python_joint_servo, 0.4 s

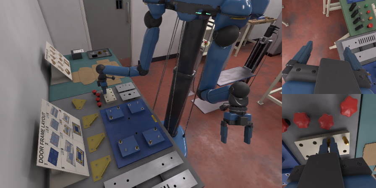R joints 50 2 96 0 -98 -20, 318 -500 43, 0 0 -100, -50 -87 0, 10. L joints 37 -3 141 1 -103 -1, 394 446 287, 48 34 -81, 57 -82 0, 94. Torso joints 804. Base. Camera 956 311 861, -63 -43 -64, -58 81 3
right.servo_j([0.874, 0.040, 1.679, 0.000, -1.718, -0.349])
right.gripper.move(0.010)
left.servo_j([0.645, -0.045, 2.467, 0.021, -1.794, -0.026])
left.gripper.move(0.094)
torso.move(0.804)
base.move(0.000, 0.000, 0.000)

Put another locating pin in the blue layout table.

right.servo_j([0.859, 0.030, 1.829, 0.000, -1.859, -0.334])
right.gripper.move(0.000)
left.servo_j([0.646, -0.045, 2.467, 0.022, -1.793, -0.027])
